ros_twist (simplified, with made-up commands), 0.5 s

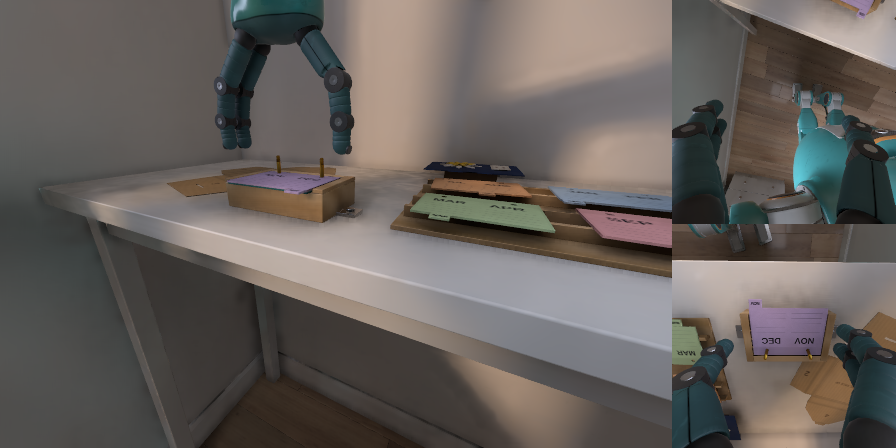R 453 137 81, 0 1 -100, 19 98 1, 114, tips 0 -66 145, 12 65 147, -12 65 147. L 261 252 204, 0 0 -100, 0 -100 0, 126, tips 0 75 145, 12 -74 147, -12 -74 147. Base. Camera 185 21 90, 91 20 -35, 22 -98 0

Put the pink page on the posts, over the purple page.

right_twist: {linear: {x: -0.033, y: -0.202, z: 0.044}, angular: {x: 0.01, y: -0.01, z: 0.03}}
right_gripper: {position: 0.114}
right_thumb: {thumb_x: 0.000, thumb_y: 0.000, thumb_z: 0.000}
right_index: {index_x: 0.000, index_y: 0.000, index_z: 0.000}
right_middle: {middle_x: 0.000, middle_y: 0.000, middle_z: 0.000}
left_twist: {linear: {x: 0.000, y: 0.000, z: 0.000}, angular: {x: 0.00, y: 0.00, z: 0.00}}
left_gripper: {position: 0.126}
left_thumb: {thumb_x: 0.000, thumb_y: 0.000, thumb_z: 0.000}
left_index: {index_x: 0.000, index_y: 0.000, index_z: 0.000}
left_middle: {middle_x: 0.000, middle_y: 0.000, middle_z: 0.000}
cmd_vel: {linear: {x: 0.000, y: 0.000}, angular: {z: 0.000}}
